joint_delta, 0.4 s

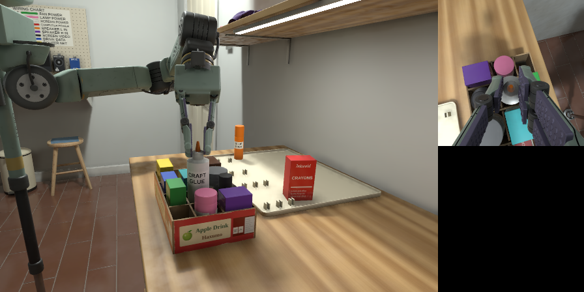R joints -24 92 73 110 74 71 13, 588 -367 957, -11 -56 -82, -98 19 0, 19. Torso joints 617. Base. Camera 495 -831 1082, 26 93 -26, 96 -27 2

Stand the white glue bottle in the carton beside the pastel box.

R492481538516528471505491 T498 B500500500
